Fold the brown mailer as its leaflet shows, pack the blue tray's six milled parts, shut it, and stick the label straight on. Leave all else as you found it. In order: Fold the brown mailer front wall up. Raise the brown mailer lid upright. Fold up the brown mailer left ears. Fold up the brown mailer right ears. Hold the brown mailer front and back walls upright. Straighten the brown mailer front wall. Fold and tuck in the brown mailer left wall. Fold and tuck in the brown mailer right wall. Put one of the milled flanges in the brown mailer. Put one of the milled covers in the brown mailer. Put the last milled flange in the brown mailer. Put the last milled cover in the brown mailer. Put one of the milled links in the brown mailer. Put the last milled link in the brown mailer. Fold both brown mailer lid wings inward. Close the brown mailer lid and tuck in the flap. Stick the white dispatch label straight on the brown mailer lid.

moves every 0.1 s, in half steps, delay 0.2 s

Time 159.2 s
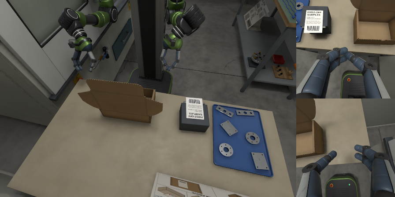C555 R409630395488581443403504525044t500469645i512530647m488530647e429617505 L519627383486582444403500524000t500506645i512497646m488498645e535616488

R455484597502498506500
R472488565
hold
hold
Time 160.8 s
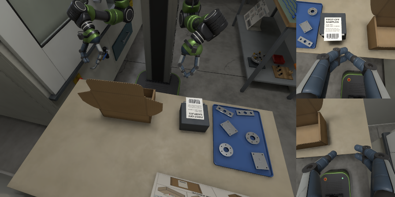C555 R426627397486582444403500524044t500469645i512530647m488530647e460616498 L544627367486582444403500524000t500506645i512497646m488498645e561616472

B519563499
B519562500
B517558500
B516553499
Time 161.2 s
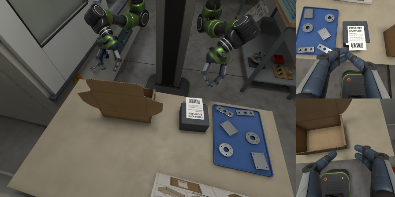C555 R448627384486582444403500524044t500469645i512530647m488530647e479616487 L566627354486582444403500525000t500506645i512497646m488498645e580616461

B514547499
B512540500
B509531500
R495500504500500500500 B506520500
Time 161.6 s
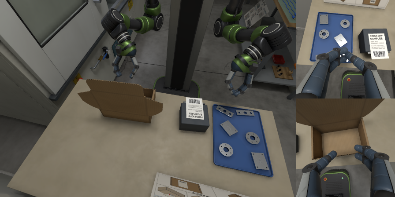C555 R470627371486582444403500524044t500469645i512530647m488530647e504616472 L588627341486582445403500525000t500506645i512497646m488498645e605616446

B503510500
hold
R495500504
hold
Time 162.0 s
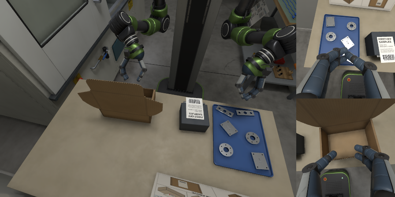C555 R475627368486582445403500524044t500469645i512530647m488530647e509616469 L594627338485582445403500525000t500506645i512497646m488498645e610616444

hold
hold
R503500501 L503502501
R501510502e500512500 L501510502e500512500
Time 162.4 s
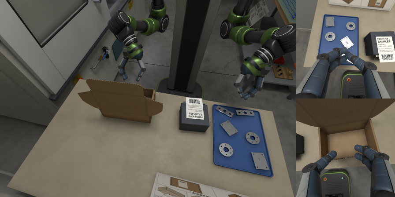C555 R474627368486582444403500524044t500469645i512530647m488530647e509616469 L593627338486582444403500525000t500506645i512497646m488498645e610616443

R499526503e500528500 L499526503e500528500
R499540503e500542500 L499540503e500542500
R501542502e500546500 L501542502e500546500
R501530502e500534500 L501530502e500534500
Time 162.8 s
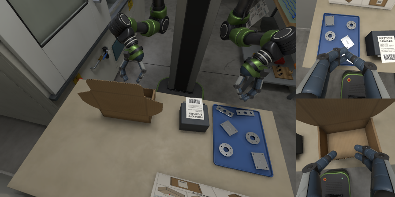C555 R474630368486582444403500524044t500469645i512530647m488530647e509618469 L593630338486582444403500525000t500506645i512497646m488498645e610618443

hold
hold
hold
hold
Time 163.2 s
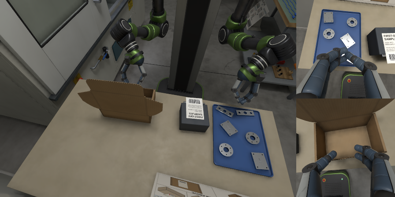C555 R474635368486582444403500524044t500469645i512530647m488530647e509624469 L593635338486582444403500525000t500506645i512497646m488498645e610624443

hold
R452496510489500500500 L495500476511476506500
R403490522477498503500 L489500451523454514500t500505501i500494501m500493502
R370482535467498504500 L480508433530438520500t500520502i500479502m500478503
R364478543464500508500 L472520429530434522500t500530501i500473501m500472502
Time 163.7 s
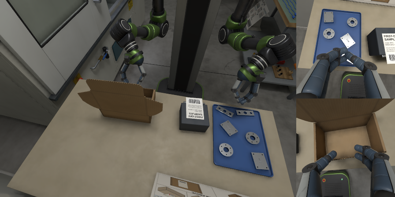C555 R472635369486581443403500524044t500469645i512530647m488530647e509624469 L593635337487583445402499521000t500506645i512497646m488498645e610624443

R372472556463502510500 L468536431529434525500t500526499i500477499m500472499
R383468562464504512500 L466546436525438525500t500515499i500482499
R422476546474504510500 L476536456516456517500m500490499
R462488524
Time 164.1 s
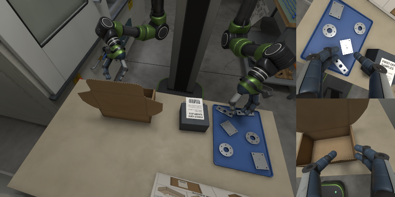C555 R446630377483564425403502523044t500469645i512530647m488530647e508625463 L588640323495592461404484475048t500535646i512471647m488469647e611625428

hold
hold
hold
R501498502 L488512470507492501500t500504500i500496500m500496500
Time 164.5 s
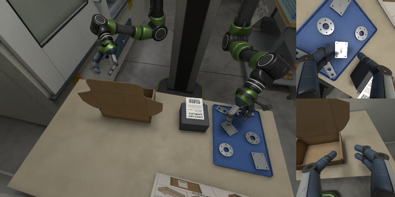C555 R439628381480557420403500525044t500469645i512530647m488530647e507625463 L585644319495594465410481461059t500538646i512463647m488463647e610624427

L475526439514484503500
L466536415519480503500
L465540413522480502500
L465542417524480501500
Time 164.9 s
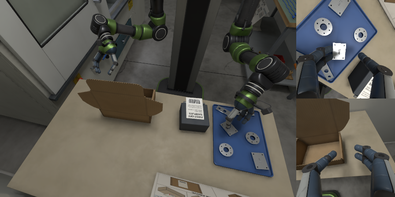C555 R439628381480557421403500525044t500469645i512530647m488530647e507625463 L582647313496595470413482455065t500542646i512460647m488460647e609623417

L470544426528482500500
L476546441530486499500
L483546457532490498500
L490540476525494497500
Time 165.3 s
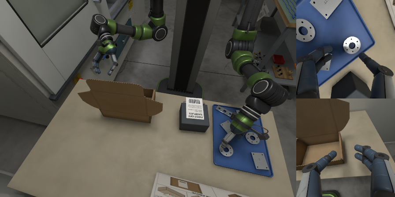C555 R439628381480557421403500525044t500469645i512530647m488530647e507625463 L576655298499599486419491443066t500542646i512459647m488459647e605617398

L496528491516498498500
L500516500
hold
hold
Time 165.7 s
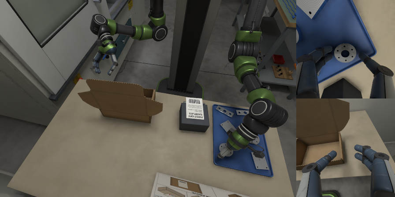C555 R439628381480557421403500525044t500469645i512530647m488530647e507625463 L574662294501600501421501439066t500542646i512459647m488459647e603613389

hold
L501504502502500499500
Lt500501500
hold
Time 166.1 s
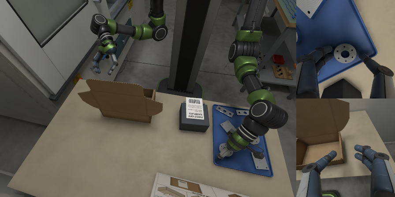C555 R439628381480557421403500525044t500469645i512530647m488530647e507625463 L574662294501600501421501439066t500542645i512459647m488459647e603613389

Lt500496500i500504500m500504500
Lt500488500i500512500m500512500
Lm500512500
Lt500496500i500503500m500502500
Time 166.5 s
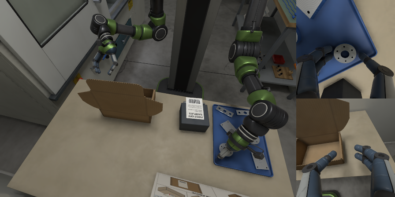C555 R439628381480557421403500525044t500469645i512530647m488530647e507625463 L574662294501600501421501439059t500539645i512462647m488463647e603613389

Lt500496499i500503499m500503499
Lt500491498i500506498m500506498
L504502505t500488497i500509498m500509498
L502496506497500499500t500489498i500508499m500507499
L502486506492500501500t500489498i500508499m500508499
L502466506480500504500
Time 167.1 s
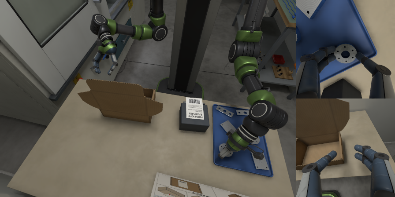C555 R439628381480557421403500525044t500469645i512530647m488530647e507625463 L574662294501600501421501439048t500533645i512468646m488469646e603613389

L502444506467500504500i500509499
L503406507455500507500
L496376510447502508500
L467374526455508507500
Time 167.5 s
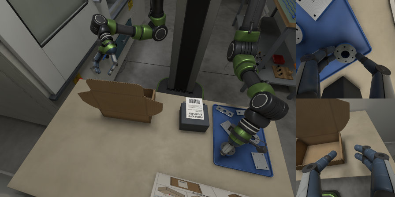C555 R439628381480557421403500525044t500469645i512530647m488530647e507625463 L575656294499599487421491440048t500533645i512467647m488468646e604616394

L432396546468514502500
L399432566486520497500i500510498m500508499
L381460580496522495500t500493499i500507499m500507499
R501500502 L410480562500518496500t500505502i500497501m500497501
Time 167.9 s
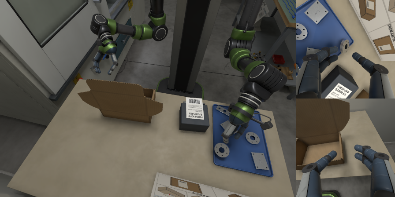C555 R439628381480557421403500525044t500469645i512530647m488530647e507625463 L567635299494593463418474449032t500524643i512474646m488475645e605620406

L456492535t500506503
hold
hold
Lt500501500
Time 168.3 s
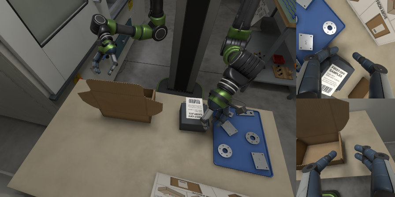C555 R438628381480557421403500525044t500469645i512530647m488530647e507625463 L553631309493593463413476457036t500527645i512474646m488474646e601621409

hold
Lt500501500i500499500m500499500
L519504488500490504500t500509500i500491500m500490500
L548510464500472511500t500514500i500486500m500486500
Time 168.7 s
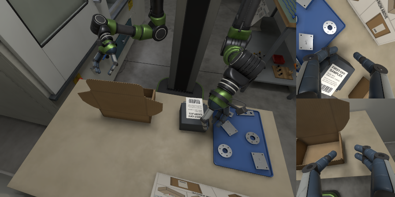C555 R439628381480557421403500525044t500469645i512530647m488530647e508625463 L553631309492593463413476457038t500528645i512473646m488473646e601621409

L575520444501458514500
L587526437502454516500
L581542444503458514500
L572558454506464510500
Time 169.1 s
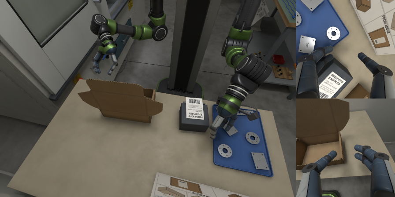C555 R439628381480557421403500525044t500469645i512530647m488530647e508625463 L562634301493593463424471442063t500541645i512460646m488461646e603621409

L550554469507474508500
L528532484
hold
hold
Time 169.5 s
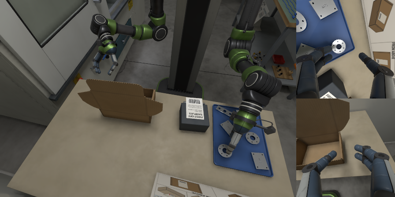C555 R439628381480557421403500525044t500469645i512530647m488530647e508625463 L573643293494594466439469427066t500542645i512459646m488459646e605621407

hold
L502522499512500497500
L503544497524500495500
L505558496532500494500
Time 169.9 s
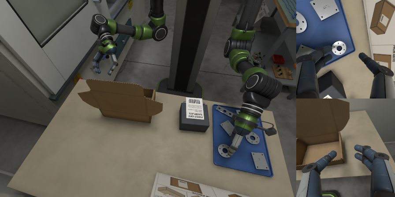C555 R439628381480557421403500525044t500469645i512530647m488530647e508625463 L574644293494594466440469426066t500542645i512459646m488459646e605620407

L505558496535500495500
L505554496536500494500
L503548497535500495500
L501538497526500496500
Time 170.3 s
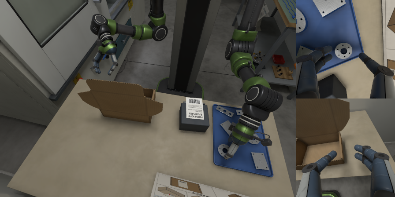C555 R439628381480557421403500525044t500469645i512530647m488530647e508625463 L575656292499599488439489421066t500542645i512459646m488459646e603617397

L502528499518500497500
L501516502
hold
hold
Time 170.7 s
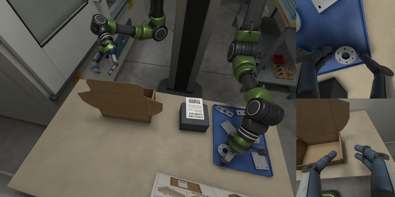C555 R439628381480557421403500525044t500469645i512530647m488530647e508625463 L575662292501600501439502421066t500542645i512459646m488459646e602613390

hold
L497504503
L493508505
L493508505
hold
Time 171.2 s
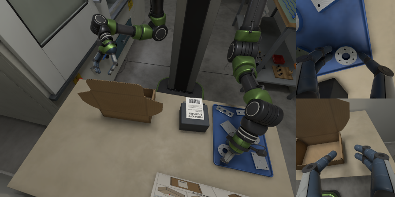C555 R439628381480557421403500525044t500469645i512530647m488530647e508625463 L574662292501600501439501421065t500542645i512459646m488459646e602613390

L498506505
Lt500502500
hold
Lt500496500i500504500m500504500
L500502504t500488500i500512500m500512500
L500500504
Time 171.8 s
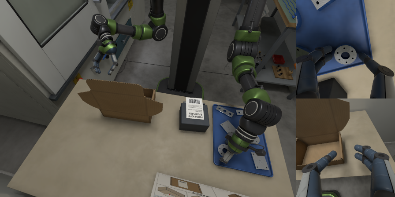C555 R439628381480557421403500525044t500469645i512530647m488530647e508625463 L574662292501600500439501421066t500542645i512459646m488459646e602614390

Lt500496500i500503500m500502500
L501500504t500495500i500502500m500504500
Lt500489498i500506499m500509499
Lt500485497i500510498m500512498
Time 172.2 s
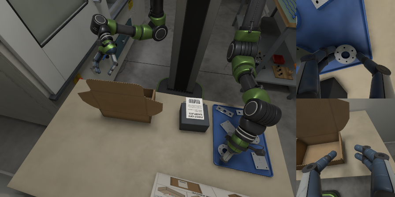C555 R439628381480557421403500525044t500469645i512530647m488530647e508625463 L574662293501600501439501421051t500535645i512467646m488466646e602614390

L501492502500500500500
L501482502496500500500t500485497i500512498m500514497
L501464504487500501500
L500452506480500504500
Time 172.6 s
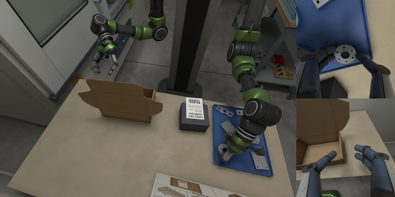C555 R439628381480557421403500525044t500469645i512530647m488530647e508625463 L574662293501600501439501421048t500533645i512468646m488467647e602614390

L500462506
L501478504492500501500
hold
hold
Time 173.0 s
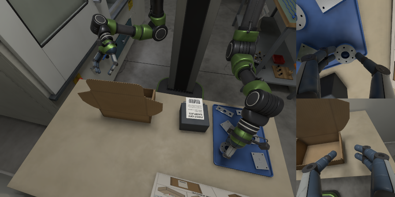C555 R439628381480557421403500525044t500469645i512530647m488530647e508625463 L574655293499600492439493421047t500532645i512469646m488468646e603616395

hold
L501450504474500504500
L497402508452502509500
L475382523447508508500
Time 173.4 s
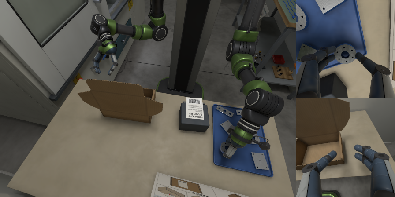C555 R439628381480557421403500525044t500469645i512530647m488530647e508625463 L574653293499599488439490421047t500532645i512469646m488468646e603617397

L449394540461514505500
L419426556480522497500
L396454569493528492500
L386474580500532489500
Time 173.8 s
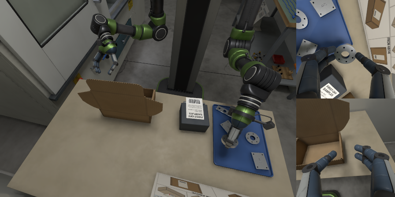C555 R439628382480557421403500525044t500469645i512530647m488530647e508625463 L566634298494593463434468432047t500532645i512469646m488468646e603621408

L385482589504534488500
L390486598504534488500
L395490603504536488500
L400494605506536487500
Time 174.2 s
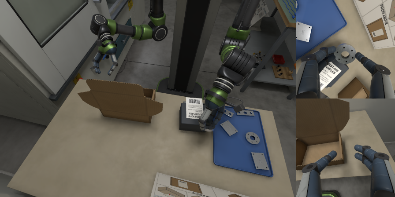C555 R439628381480557421403500525044t500469645i512530647m488530647e508625463 L548630311493593464421473445047t500532645i512469646m488468646e600621411

L400494605506534487500
L396496602506532487500
L393498599506532487500
L386502591506528489500
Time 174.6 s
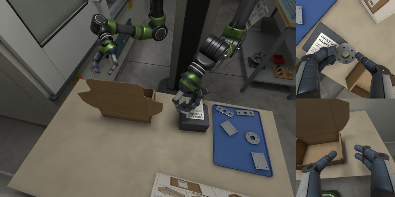C555 R439628381480557421403500525044t500469645i512530647m488530647e508625463 L527629333495595468408483465047t500532645i512469646m488468646e595621415

L379504581507524491500
L374508568508520493500
L368508553509516494500
L363508540507510497500
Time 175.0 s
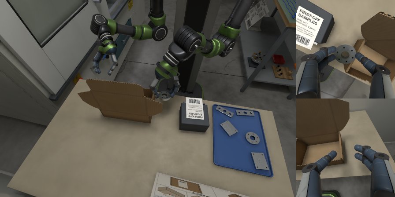C555 R439628381480557421403500525044t500469645i512530647m488530647e508625463 L508630346496596471403490478047t500532645i512469646m488468646e588620414

L359508530508504499500
L359508530508502499500
L362510532509502501500
L370524537513502499500
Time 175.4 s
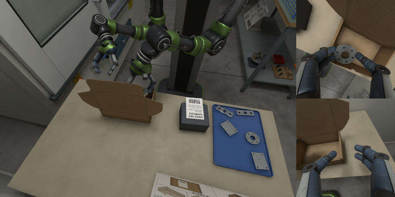C555 R439628381480557421403500525044t500469645i512530647m488530647e508625463 L483632354498597477402494483047t500532645i512469646m488468646e573613411

L387538536517500500500
L429534526513500499500
L468518513507500501500
hold
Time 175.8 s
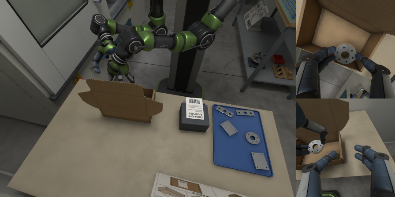C555 R438628381480557421403500525044t500469645i512530647m488530647e508625463 L460637361500599485401498483047t500533645i512469646m488468646e556602408

L503498501
hold
L503502501
L502526499504500500500
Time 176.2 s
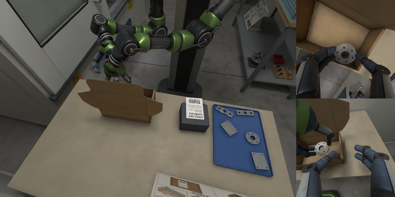C555 R439628381480557421403500525044t500469645i512530647m488530647e508625463 L458639361500599487401497483047t500532645i512469646m488468646e553600407

L502552499511500500500
L503570497514500499500
L504574499516500498500
L502574499514500499500
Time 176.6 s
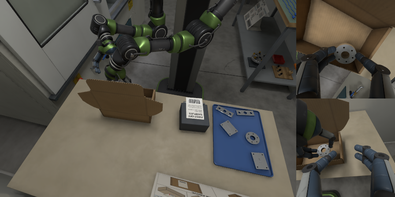C555 R439628381480557421403500525044t500469645i512530647m488530647e508625463 L458645361500600491401498483047t500532645i512469646m488468646e553600407

L503572501513500499500
L503556501
L503536501
L503516501
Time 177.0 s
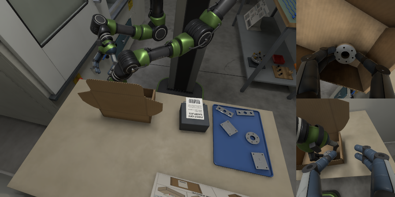C555 R439628381480557421403500525044t500469645i512530647m488530647e508625463 L458659361502600499401502483047t500532645i512469646m488468646e552597404

L503504501500500500500
hold
hold
hold
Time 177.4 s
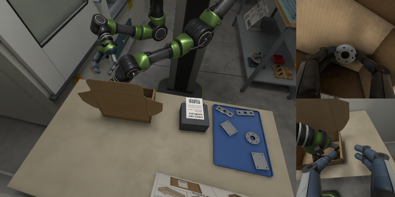C555 R439628381480557421403500525044t500469645i512530647m488530647e508625463 L458662361502600500401502483047t500532645i512469646m488468646e551597403

Lt500489498i500509499m500511498
L503498501t500496500i500503500m500504500
Lt500501500i500499500m500499500
Lt500502500i500498500m500498500
Lt500503500i500497500m500497500
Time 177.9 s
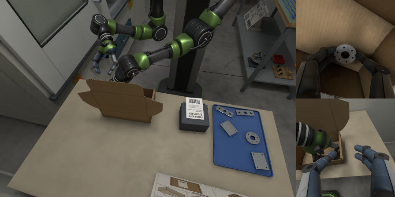C555 R439628381480557421403500525044t500469645i512530647m488530647e508625463 L458662361502600500401502483049t500533645i512468647m488467647e551597403

Lt500504500i500496500m500496500
Lt500507500i500492500m500493500
Lt500506500
hold
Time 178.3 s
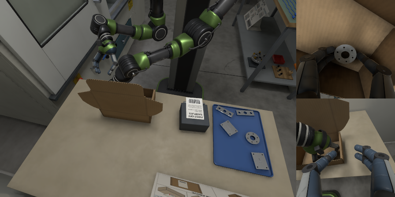C555 R439628381480557421403500525044t500469645i512530647m488530647e508625463 L458662361502600500401502483056t500537645i512464647m488463647e551597403

Lt500502500
L503490501
L499442503492502501500
L501388502484502502500
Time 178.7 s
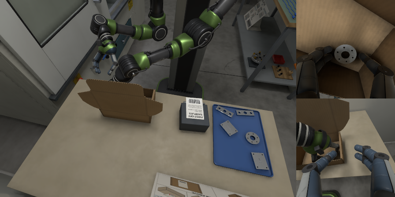C555 R439628381480557421403500525044t500469645i512530647m488530647e508625463 L458662361502600500401502483066t500542645i512459647m488459647e551597403

L520360496476500505500
L551366486474500504500
L595408475477498503500
L630448465482498503500
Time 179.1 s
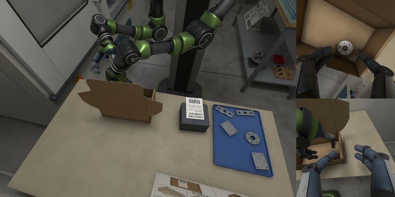C555 R438628381480557421403500525044t500469645i512530647m488530647e508625463 L461641360499599488401497484067t500543645i512459647m488458647e556602407

L654482464486498501500
L662494470487500501500
L666498473489498500500
L665498471492498501500
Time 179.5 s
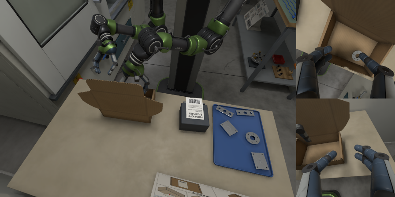C555 R439628381480557421403500525044t500469645i512530647m488530647e508625463 L485634353496597477402493484067t500543645i512459647m488458647e573613411

L663496467494496500500
L662496459494494500500
L659496451492492501500
L657496446493492503500
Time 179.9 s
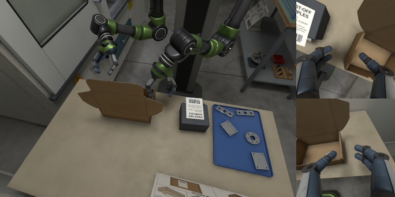C555 R439628381480557421403500525044t500469645i512530647m488530647e508625463 L514633347496596473402490482067t500543645i512459647m488458647e591621416

L655498440493490503500
L653500435493488505500
L652502433491484506500
L650504434491484506500
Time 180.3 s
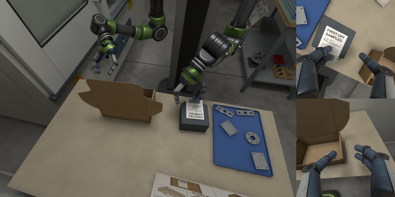C555 R439628381480557421403500525044t500469645i512530647m488530647e507625463 L538633337495595469403487478067t500543645i512459647m488458647e601623420

L652508439491482506500
L652516448493482505500
L644538457498482505500
L627556468501484504500
